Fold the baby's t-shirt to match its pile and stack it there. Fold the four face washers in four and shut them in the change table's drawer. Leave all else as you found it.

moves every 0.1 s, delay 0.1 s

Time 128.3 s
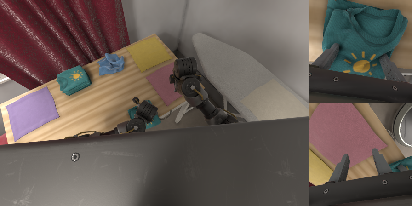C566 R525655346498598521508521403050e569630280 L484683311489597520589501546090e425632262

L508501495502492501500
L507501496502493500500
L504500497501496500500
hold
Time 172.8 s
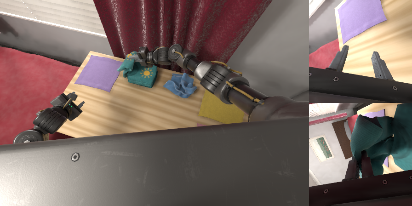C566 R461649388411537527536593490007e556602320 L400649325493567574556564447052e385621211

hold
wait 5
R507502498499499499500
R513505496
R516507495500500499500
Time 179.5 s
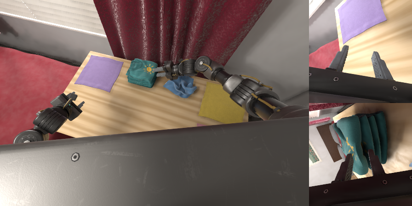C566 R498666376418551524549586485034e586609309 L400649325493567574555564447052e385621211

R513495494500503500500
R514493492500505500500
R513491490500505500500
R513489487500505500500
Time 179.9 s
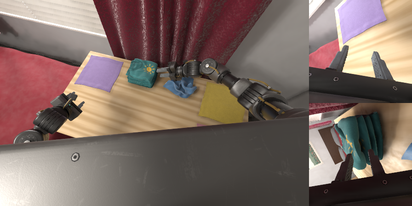C566 R504663373419551528549586483034e593610305 L400649325493567574555564447052e385621210

R513487487500505500500
R512486485500505500500
R512485484500505500500
R513484483500505501500
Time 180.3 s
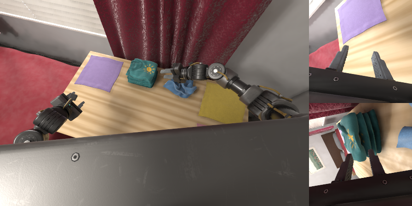C566 R509658367421552534548585479034e601611297 L400649325493567574555564447052e385621211

R512484484500505501500
R508490490
R503496496
hold
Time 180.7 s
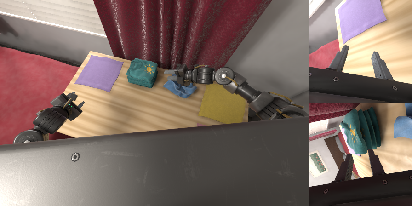C566 R513653363423551538546586477034e608611291 L400649325493567574555564447052e385621211

hold
hold
R497500502506496496503
R495500504512491493504
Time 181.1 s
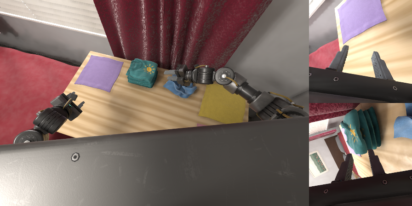C566 R513653362423551538546586477034e609611290 L400649325493567574555564447052e385621210

R493500506515489491500
R493500507515489492500
R492501506515489491500
R492501506515489491504
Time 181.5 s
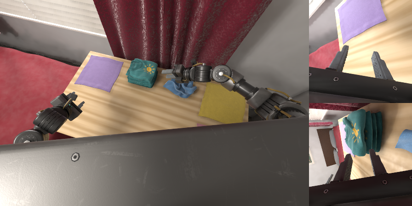C566 R510653365423553537557582502038e607610294 L400649325493567574555564447052e385621210

R492501505514489491500
R493501506514489492500
R493502506514489492500
R492502507515489491504
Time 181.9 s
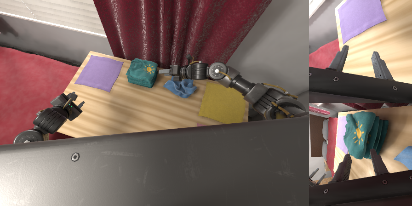C566 R507654367424554536564571528042e605608298 L400649325493567574555564447052e385621211

R492502507515489491500
R492501507515489491500
R492502506514489492500e494493512
R492502506514489492504e494493512
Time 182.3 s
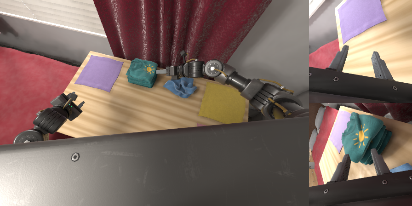C566 R504654370425556536566555551046e602607303 L400649325493567574555564447052e385621211

R492502506514489492500e493494511
R491502507514490491500e492495511
R490502508513490492500
R490503508512490492500
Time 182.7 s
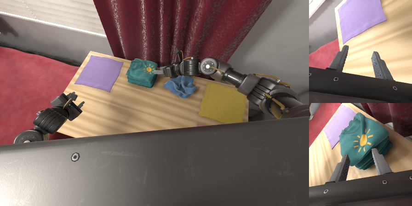C566 R500655372426557536562536570050e599604307 L400649325493567574555564447052e385621211

R489503509511491493500
R488504509510491493500
R489504509510491493500
R490505509510491492500
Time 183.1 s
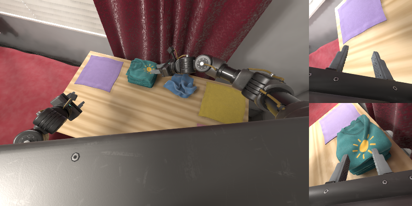C566 R496657376427559535554518582050e594602312 L400649325493567574555564447052e385621211

R493505507510491492500
R495506504510492493500
R498508502506495496500
R499512500
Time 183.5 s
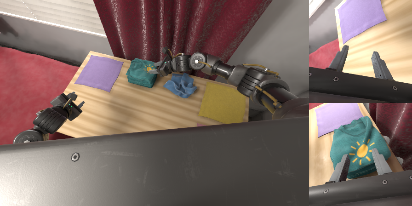C566 R493659379429561535545501589050e589600316 L400649325493567574556564447052e385621211

R500514500
R500515499500500500500
R500513500
R500509500
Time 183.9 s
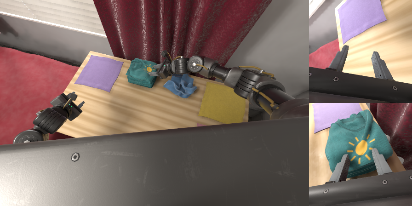C566 R493665379429562534544500590050e587602315 L400649325493567574555564447052e385621211

R500505500
R500501500500500500503
R499493501
R497485502500500500505
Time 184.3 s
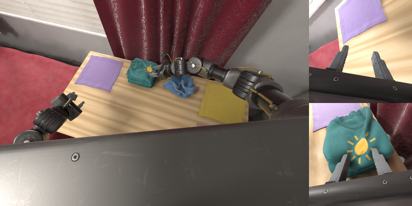C566 R492666379429562534544501590050e586603315 L400649325493567574555564447052e385621211

R493480504
R488480506500500500503
R480487509
R471495511
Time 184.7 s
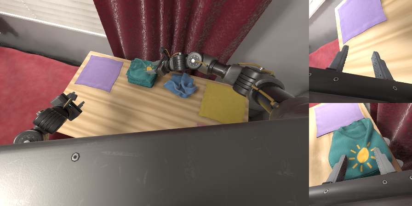C566 R489659381429562535544500590058e585600317 L400649325493567574555564447052e385621211

R467499513
R470501511
R482503507
R495508502501500500503
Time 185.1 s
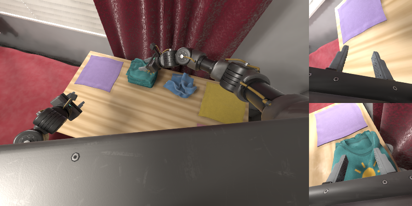C566 R477659385429562534544501590058e573599321 L400649325493567574556564447052e385621210

R502514500
R501517499500500500500
R500515500
R499512501500501500497
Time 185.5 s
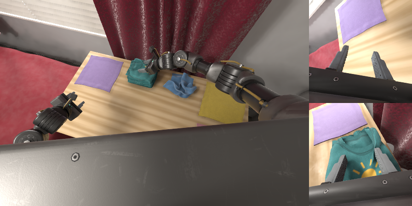C566 R476664385429562534544500590061e569601321 L400649325493567574555564447052e385621211

R500507500500500500509
hold
hold
hold
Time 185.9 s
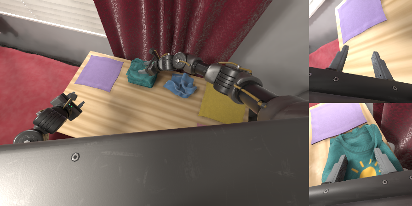C566 R477666385429561535544500590060e568602320 L400649325493567574556564447052e385621211

hold
hold
hold
hold
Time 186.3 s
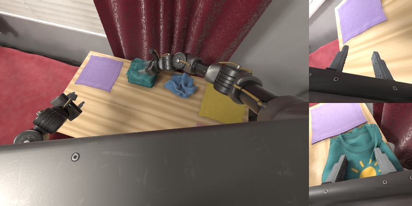C566 R477666385429561534544500590060e568602320 L400649325493567574556564447052e385621211

R502492498e508495503
R504483496
R507475494
R509474491500501500500
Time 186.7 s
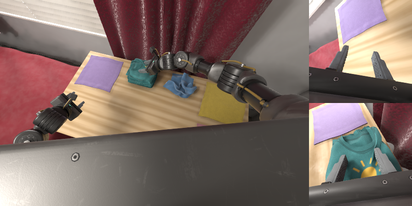C566 R478662384429562535544500590060e571600320 L400649325493567574555564447052e385621210

R513479488500504500500
R516486485500507500500
R521490481500509500500
R525492476500509500500
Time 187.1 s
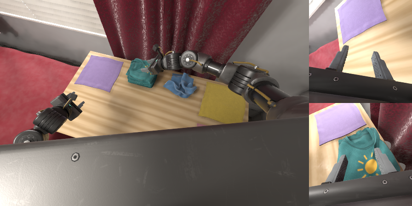C566 R483655379432562539550500587060e581600319 L400649325493567574556564447052e385621211

R530494472500509500500
R533495469500509501500
R537496465500509501500e542505471
R538498464500508500500e541502470
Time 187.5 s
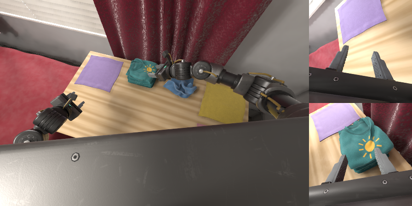C566 R496652368437562548561500579060e596604310 L400649325493567574555564447052e385621211

R526499476500505500500e527501479
R510500490e510501491
Re501500499
R499501501500500500500
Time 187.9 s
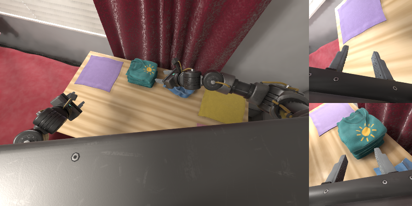C566 R504651360440562552566500575060e606604302 L400649325493567574555564447052e385621211

hold
R500500500
hold
R500498499501500500500
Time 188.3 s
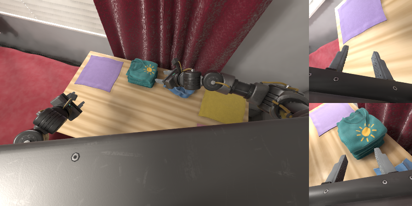C566 R504652360440562552566500575060e607604301 L400649325493567574555564447052e385621211

R500497499502500499500e500507493
R501495498504499499500e500512486
R503493496505499499500e500517479
R508491496507500498500e500519473
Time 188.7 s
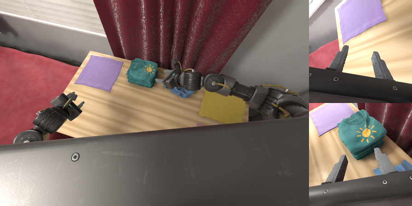C566 R505650359441560553565497576060e607607298 L400649325493567574556564447052e385621210

R514492496508500496500e500521468
R521492497509501494500e501522462
R530493498510502492500e501522456
R539496497510503490500e502521451
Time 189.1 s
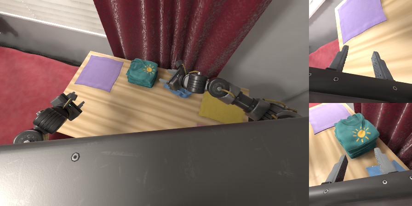C566 R511647358445558560565484575060e607614287 L400649325493567574555564447052e385621211

R549499495509504487500e502518447
R557501493508504485500e502515445
R563503490507505483500e502511444
R567505486506505481500e503507445
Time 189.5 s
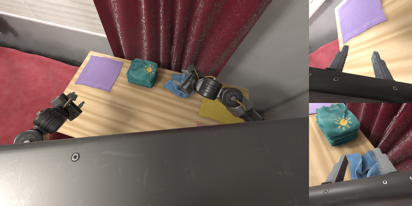C566 R532646355458559569563464569060e608622266 L400649325493567574555564447052e385621211

R568506482504505480500e503504447
R565505480502504480500e502501451
R561504479501503481500e501498456
R552503481500503483500e500497463
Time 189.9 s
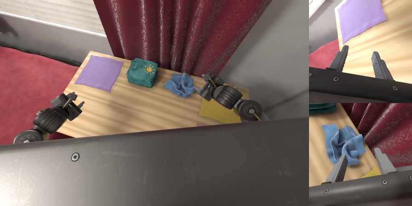C566 R558648348479564574554445563060e611623245 L400649325493567574555564447052e385621211

R543502483499502486500e499497470
R530501487499502490500e499498479
R518500492500501494500e499499488
R507500497500501497500e499500495
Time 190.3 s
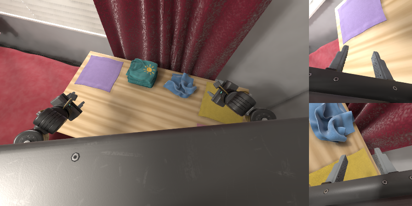C566 R574649342492567574545436563060e611621233 L400649325493567574556564447052e385621211

Re498501499
hold
hold
hold
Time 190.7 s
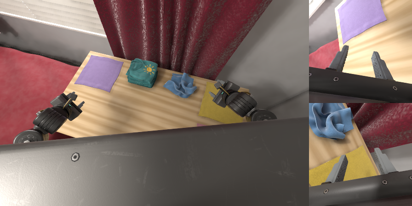C566 R575649341493567574544436562060e611621232 L400649325493567574555564447052e385621211

B500500496
B500500484
B500500468
R501501499 L501500501 B500500452
R502501499 B500500441
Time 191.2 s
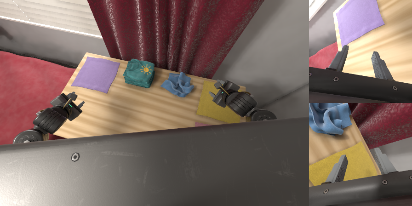C566 R575649341493567574544435562060e611621232 L400649325493567574556564447052e385621211

L502500501 B500500433
B500500431
B500500435
B500500442
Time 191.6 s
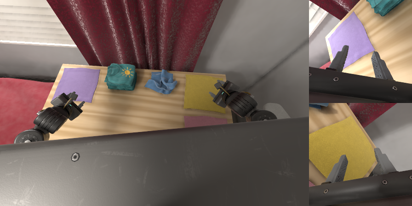C566 R575649341493567574544436562060e611621231 L400649325493567574555564447052e385621211

B500500454
B500500469
L499499499 B500500486
R498499501 L498500498
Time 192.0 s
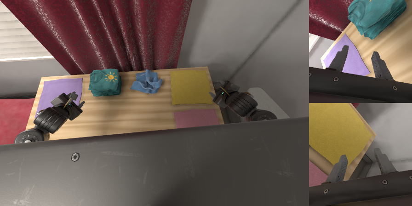C566 R575649341493567574544436562060e611621231 L400649325493567574555564447052e385622211

L498500499
hold
hold
hold
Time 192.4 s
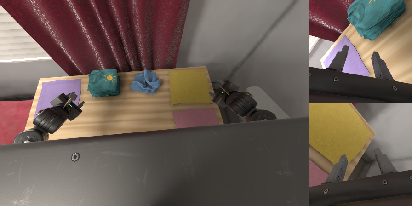C566 R575649341493567574544436562060e611621232 L400649325493567574556564447052e385621211

R483500509498504503496 L516500502498496497495
R465500518495509506492 L531500503496491494491
R457501522494510507500 L537501505495489493500
R463501521495509506500 L532501506496490493500
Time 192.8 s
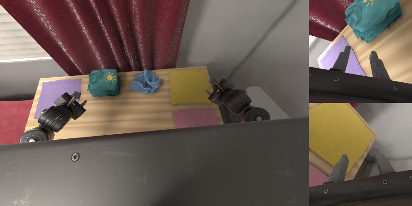C566 R568649345494569573550439561051e604626238 L406649326492569572561561449043e391625214

R470501516496508505495e467514523 L527500505497492494497e580524507
R479500509497506504500e491504523 L519498503498494496500e579517509
R485501506498504502500e507497523 L512499502499495498500e572510514
R488501506498504502500e513494525 L508499502499495499500e564505523
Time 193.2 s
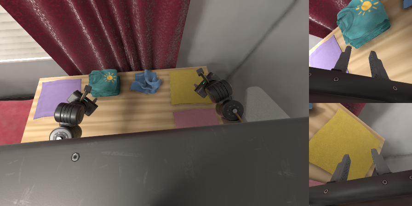C566 R555649351497573568561447559047e591632247 L417649327490573567571552453040e420635217

R488502507498504502500e511493525 L508502501498496499500e556502532
R487501507498503502500e510493526 L508505499497496498500e549500539
R485501508498504502496 L511507498497496498497e540498538
R478501512497506504500 L508505499498497499500e522498525
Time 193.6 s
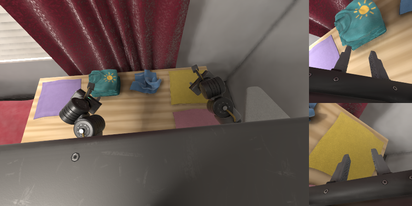C566 R550650354498575567565451557047e596629257 L421649328490575566575549456040e442636227

R472502515495508506500
R476501510496506505500
R488500503
R498499499500501500500
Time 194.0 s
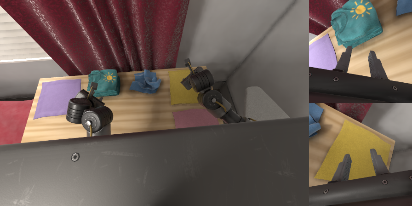C566 R541651358499578563573458553043e593627271 L423650328489576564577548457037e448635233

R501500499
hold
hold
hold
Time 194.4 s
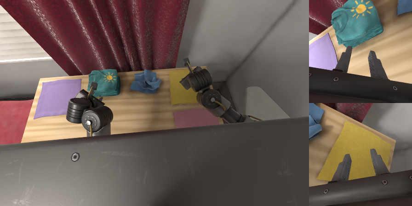C566 R541651359500578563574458553043e594627273 L423650328489576564577548457037e447635234

hold
hold
hold
hold
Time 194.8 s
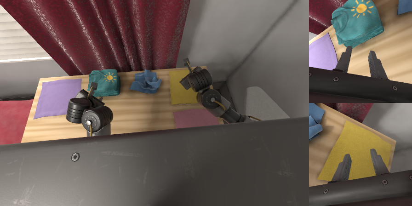C566 R541651359500578563574458553043e595627273 L423650328489576564577548457037e448635234

hold
hold
L501500502
L503498505501499498500
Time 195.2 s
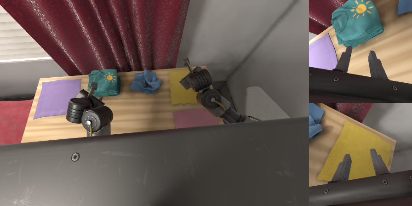C566 R541651359500578563574458553043e594627273 L423650328489576564577548457037e448635234

L506497509502499497500
L507496512502499496500
L510496514502498494500e494501502
L513494516502498493500e493502503
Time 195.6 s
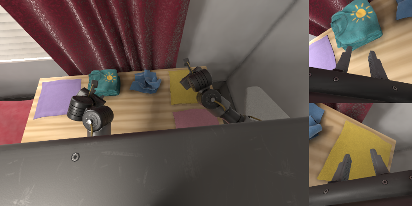C566 R541651359500578563574458553043e594627273 L425649331491575565579546459037e447635234

L517495517502498492500e492501502
L520495518502498491500e492501503
L524497518501498490500e492502504
L526498516500498489500e491501504
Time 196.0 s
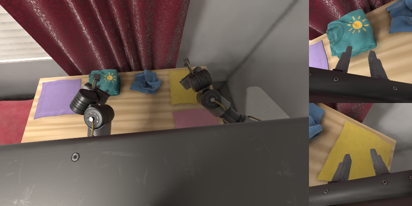C566 R541651359500578563574458553043e594627273 L431648338496574567585538463037e444636236

L527500513498497489500e492502505
L529503509497497489500e493500504
L529505507496497489500e495500504
L528506504495497490500e496500503
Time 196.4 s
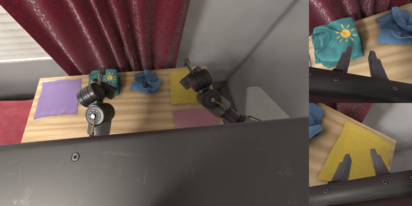C566 R541651359500578563574458553043e594627273 L442648344505575566591524466037e439636238

L525508501495496491500e498500503
L524509498495496492500e500500503
L521510496494496493500e500501502
L517510495494497494500e499500502
